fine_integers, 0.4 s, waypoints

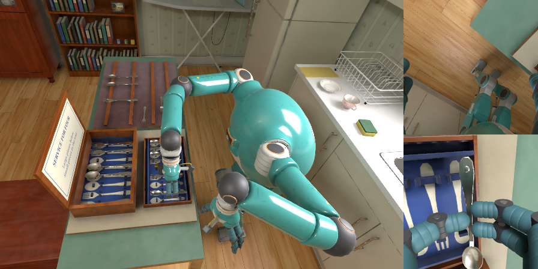R 448 246 68, -1 31 -95, 1 95 31, 1, tips 0 -10 129, 12 8 131, -12 8 130. L 319 440 186, -1 0 -100, 57 -82 -1, 126, tips 0 75 145, 12 -74 147, -12 -74 147. Base. Camera 485 718 914, -17 -66 -73, -98 14 10
44771,24625,6844,-168,-30956,-4890,54,0,-967,12938,1151,817,13050,-1152,777,13029,31878,44024,18576,-29948,-9400,144,12610,0,7514,14545,1151,-7403,14656,-1152,-7404,14655,0,0,0

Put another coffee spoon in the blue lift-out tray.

45271,24413,3660,-109,-30773,-4864,0,0,-396,12557,1152,375,12827,-1151,458,12877,31868,44009,18596,-29946,-9401,146,12610,0,7515,14544,1152,-7403,14656,-1151,-7404,14655,-3,0,1
